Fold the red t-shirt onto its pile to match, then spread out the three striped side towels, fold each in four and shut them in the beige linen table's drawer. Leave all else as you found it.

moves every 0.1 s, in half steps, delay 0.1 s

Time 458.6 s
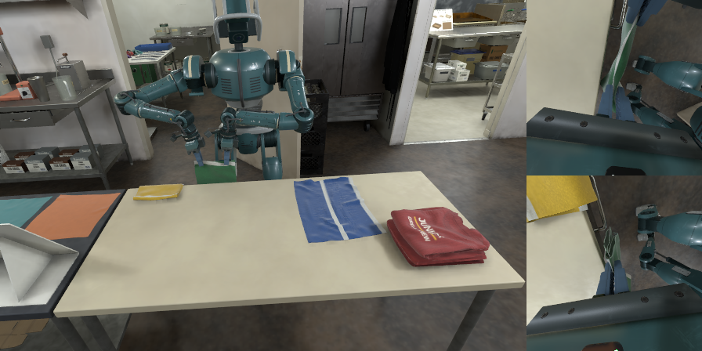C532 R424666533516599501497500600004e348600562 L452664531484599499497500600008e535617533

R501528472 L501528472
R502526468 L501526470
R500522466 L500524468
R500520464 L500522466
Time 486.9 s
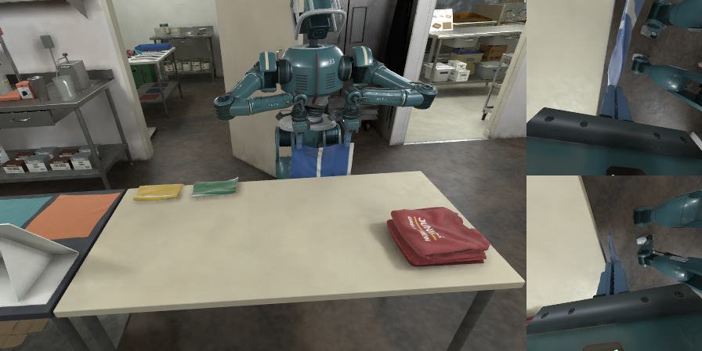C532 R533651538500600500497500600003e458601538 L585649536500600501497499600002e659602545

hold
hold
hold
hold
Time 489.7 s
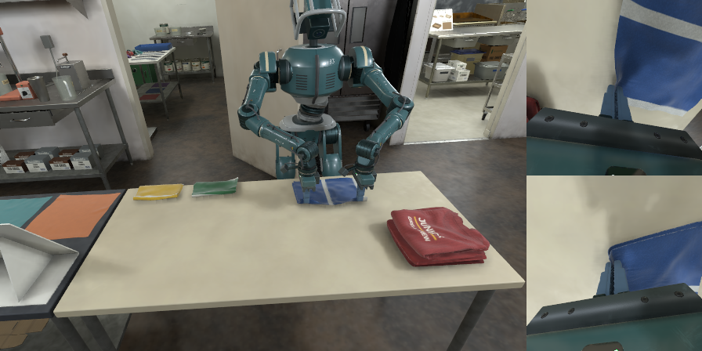C532 R534681477500600501498499600003e484609530 L586679475500600500497500600002e630610534

hold
hold
hold
hold
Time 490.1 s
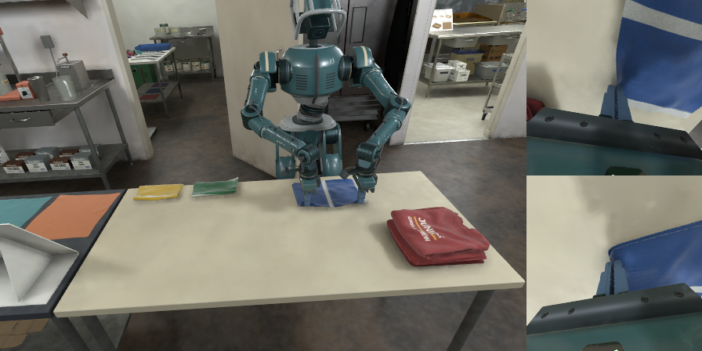C532 R535681476500600500498500600003e485609530 L586679475500600500497500600002e630610534

hold
R498500498500500500505 L500500500500500498510
R498500498500500500517 L500500498502500498518
R500500496 L500500496502502500500
R501498494498500500518 L498498496500502500532
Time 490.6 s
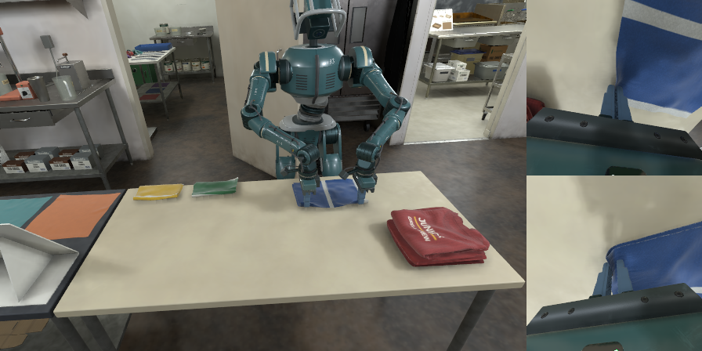C532 R534681476500600500498500600020e485609530 L586680474501600501497499600002e629610533

R501490492 L499490494
R501482492500500500514 L499482492500500500540
R500464496e497476492 L501464492500500500533
R500448500500500500503 L500448496500500500526
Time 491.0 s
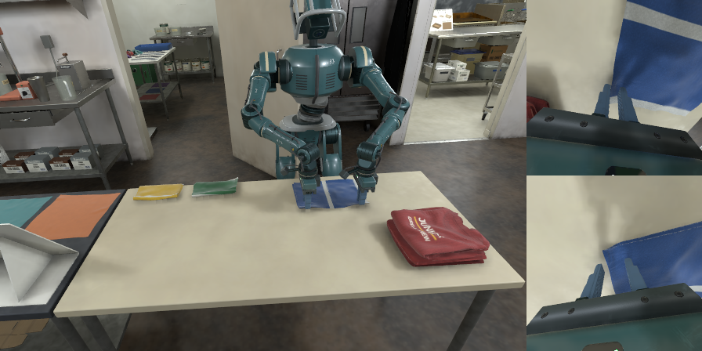C532 R534678474500600500498500600043e485607529 L586677473501600500498500600024e628608533

R498448500 L500450500
R500464500 L500462502
R500482500 L502482500
R500494500 L500494498
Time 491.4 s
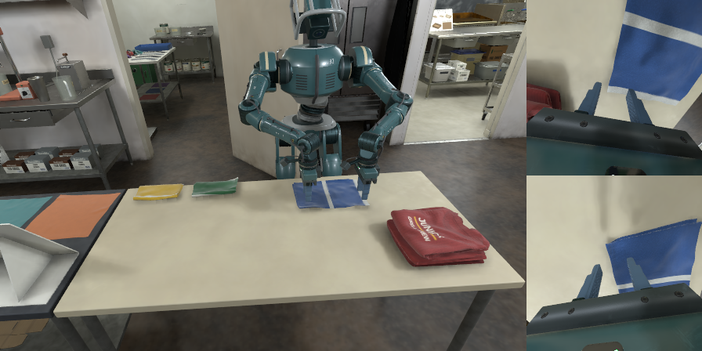C532 R534669474500600500498500600045e483603528 L586667473501600500498500600045e631604532

hold
hold
R503498510500506500500 L498498498500506502500
R508496521500516498503 L494496495502516504503
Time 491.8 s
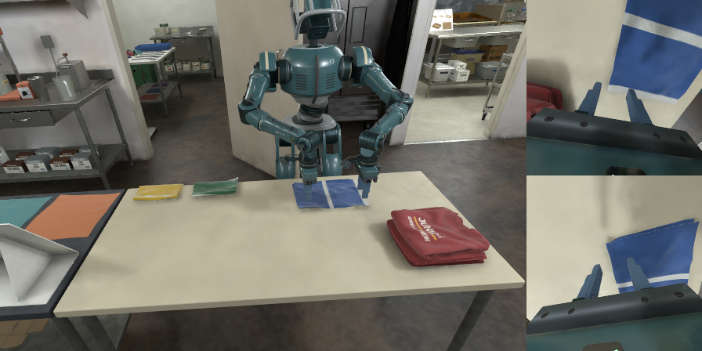C532 R534669474500600500498500600045e482603528 L586667473501600500498500600045e630604532

R510494533498524496500 L491494493502524504500
R511494542499532494500 L487492490502530504500
R515494546501534494500 L485492492501534506500
R515496544500534496503 L483494494501536506503e485490494
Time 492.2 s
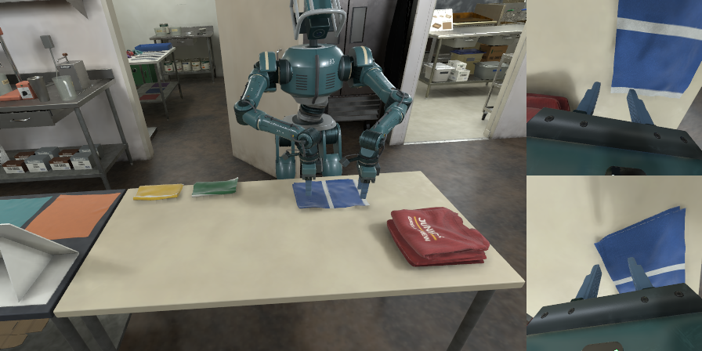C532 R537667482503600498518501598048e476605530 L584666471497600502517499598048e628603531

R516496540498534496500 L485496494502534504500
R518496540500536496500 L484496496502534504500
R518498538500536496500 L482498498500534504500
R518498536500534496503e492502503 L482498498500534504503
